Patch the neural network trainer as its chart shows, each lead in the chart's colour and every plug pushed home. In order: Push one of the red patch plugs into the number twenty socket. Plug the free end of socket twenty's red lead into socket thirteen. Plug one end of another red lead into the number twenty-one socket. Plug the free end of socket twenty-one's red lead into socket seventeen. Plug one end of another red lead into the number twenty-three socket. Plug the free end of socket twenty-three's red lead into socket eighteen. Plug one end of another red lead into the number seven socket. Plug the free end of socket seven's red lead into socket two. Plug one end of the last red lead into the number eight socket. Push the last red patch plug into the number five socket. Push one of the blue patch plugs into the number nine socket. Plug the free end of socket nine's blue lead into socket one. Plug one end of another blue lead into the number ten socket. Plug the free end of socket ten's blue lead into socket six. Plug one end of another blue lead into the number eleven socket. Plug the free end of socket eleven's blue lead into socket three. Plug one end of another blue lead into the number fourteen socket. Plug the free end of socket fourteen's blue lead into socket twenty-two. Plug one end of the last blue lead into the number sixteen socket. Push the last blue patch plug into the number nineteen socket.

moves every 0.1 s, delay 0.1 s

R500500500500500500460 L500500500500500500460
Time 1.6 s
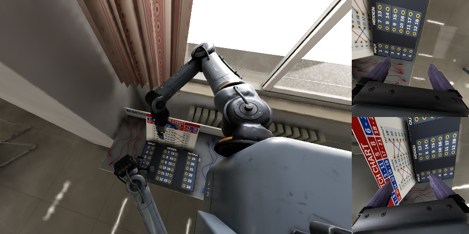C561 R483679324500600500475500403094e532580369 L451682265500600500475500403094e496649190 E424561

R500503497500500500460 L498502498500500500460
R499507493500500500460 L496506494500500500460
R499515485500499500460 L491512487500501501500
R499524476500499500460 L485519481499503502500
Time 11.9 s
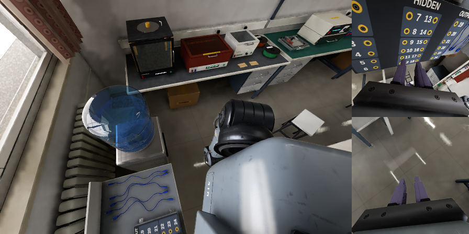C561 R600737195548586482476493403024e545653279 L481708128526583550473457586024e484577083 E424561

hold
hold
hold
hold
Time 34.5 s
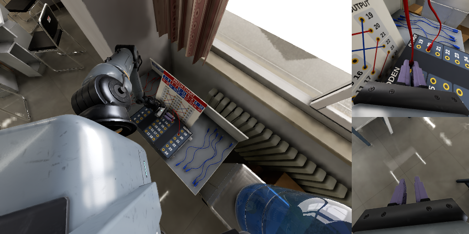C569 R389736212449586491471493595024e480654167 L491718326572556459450500413010e443604362 E574569

hold
L500501500
L500503501
L499505500
L500505500
L500504500
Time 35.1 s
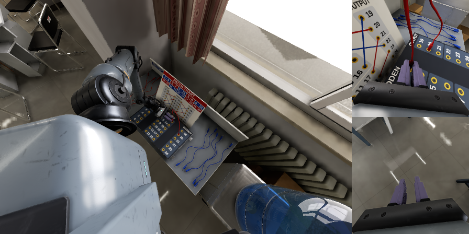C569 R389736212449586491471493595024e480654167 L491719326572556459450500413010e443605362 E574569

L500504500
L499504500
L500504500
L500503500
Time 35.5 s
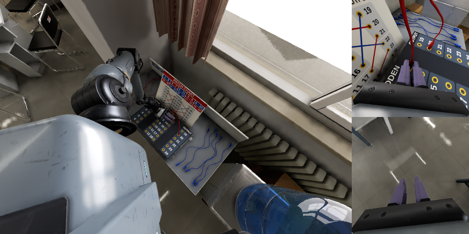C569 R389736212449586491471493595024e480654167 L491721326572556459450500413010e444607361 E574569

L500503500
hold
hold
L499507500501500501500
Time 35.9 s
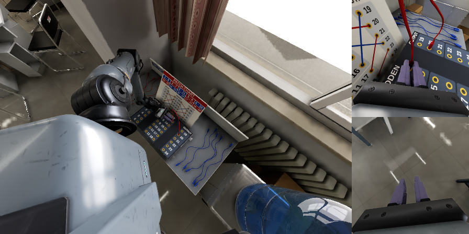C569 R389736212449586491471493595024e480654167 L491721326572555458450500413010e444607361 E574569

L499512500501500502500
L498514499502500503500
L497516499503500505500
L497516499
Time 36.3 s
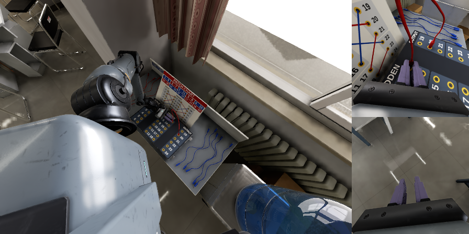C568 R389732214449586491472493596024e480649169 L492718328572555458449500414010e445605361 E574569

L497513499
hold
hold
L498507500501499502500
L499502500500499501513
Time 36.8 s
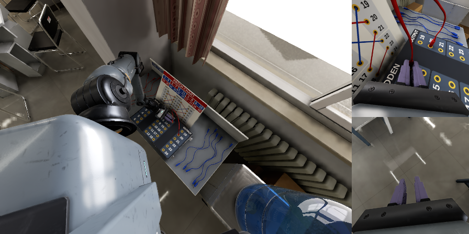C568 R389732214449586491472493596024e480649169 L492719328572556458449500414010e445606361 E574569

L500500500501500501500
L500500500501500501500
hold
hold
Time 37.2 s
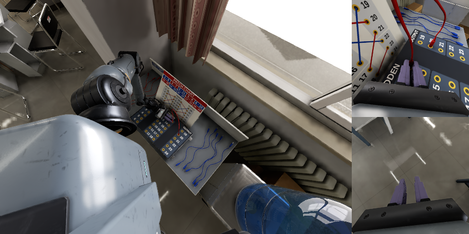C569 R389736212449586491471493595024e480654167 L491723326572555458450500414010e444610360 E574569

hold
hold
hold
L496497503500500501500
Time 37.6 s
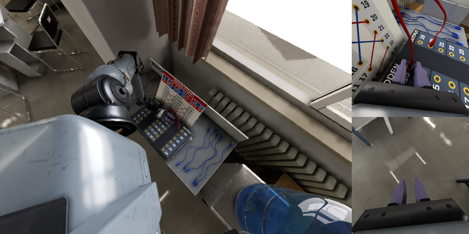C569 R389736212449586491471493595024e480654167 L491724326572556459450500413023e444609360 E574569

L491493506501500502500
L484486510504500506500
L479480512506500511500
L479474514509500516500
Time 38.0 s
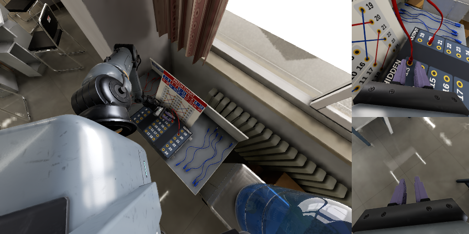C569 R389736212449586491471493595024e480654167 L486719329568562461450500413023e442603363 E574569

L479469512510500519500
L472465513508500517500
L463466516505498515500
L454477521501494516500
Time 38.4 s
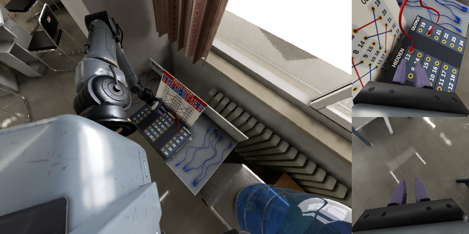C569 R390736212449586491471493595024e480654167 L477707334552580470451500413023e430577367 E574569

L449490523498490519500
L447498523498487522500
L446501523498484525500
L447504523499483525500
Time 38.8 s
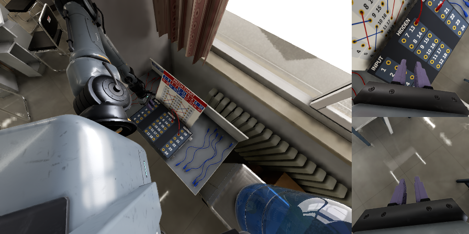C569 R389736212449586491471493595024e480654167 L451700345527593476469485406023e420561363 E574569

L448506524501482525500
L447508523502482525500
L447510522502482525500
L449515522503482525500
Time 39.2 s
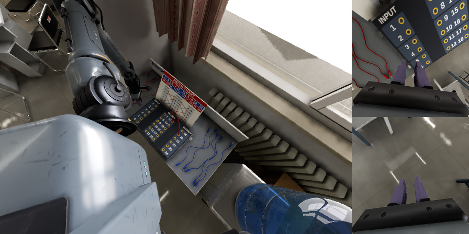C569 R389736212449586491471493595024e480654167 L428703355496598481503481402023e420559363 E574569

L451520522505482524500
L453528521505483522500
L457533518505486519500
L465534515504491514500
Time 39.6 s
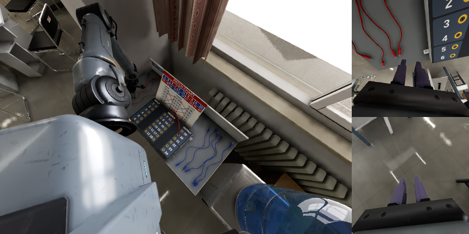C569 R389736212449586491471493595024e480654167 L406713365467593481534493406023e427571366 E574569

L473531512502495508500
L483523508501498503500
L491514504
L497507502
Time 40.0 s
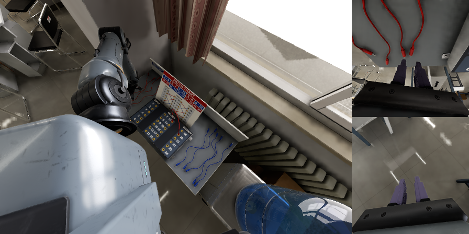C569 R389736212449586491471493595024e480654167 L396724369459589481542500409023e435588366 E574569

hold
hold
hold
L500504500500500502500
L500508499499500503500
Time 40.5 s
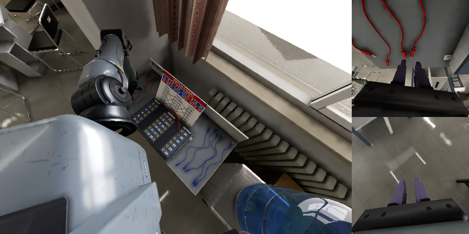C569 R389736212449586491471493595024e480654167 L395726370459589481541500409023e435590366 E574569

L501513498498501504500
L501516498498501505500
L501516498497501506500
L501514499498501505500
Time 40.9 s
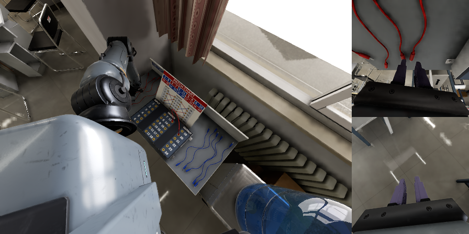C569 R389736212449586491471493595024e480654167 L395731369454586480541500409023e439598364 E574569

L501511500499500503500
L499508500
L499506500
L500504500
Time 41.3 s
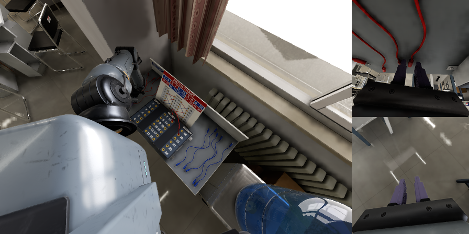C569 R389736212449586491471493595024e480654167 L396736369449583478540500409023e442606361 E574569

hold
hold
L500501500500501500476
hold
